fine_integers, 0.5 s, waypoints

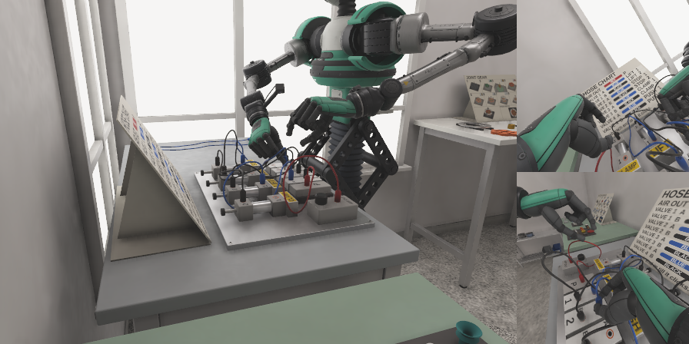R 352 295 97, -49 41 -77, 64 77 1, 3, tips 15 34 125, 16 58 127, 7 45 63, -10 42 56, -22 41 51. L 372 436 191, 57 -16 -81, -81 7 -59, 15, tips 15 -26 124, 15 -68 125, 6 -44 74, -10 -40 66, -21 -39 59. Base. Camera 698 1172 365, -28 -91 -31, -95 30 0
35225,29543,9676,-8296,-23284,-3171,253,1543,3383,12477,1566,5754,12671,652,4518,6346,-1035,4243,5606,-2166,4147,5120,37181,43586,19067,-17912,20214,-7443,1458,1480,-2611,12417,1491,-6776,12492,637,-4362,7383,-982,-4002,6576,-2131,-3939,5930,0,0,0

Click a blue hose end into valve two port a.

35208,29712,8845,-8298,-23501,-3302,0,1569,4415,12175,1763,4480,12269,650,4518,6358,-1058,4277,5583,-2123,4142,5117,37186,43580,19065,-17911,20214,-7441,1439,1478,-2621,12418,1481,-6718,12483,629,-4379,7411,-984,-4007,6591,-2110,-3939,5931,1,-13,-2
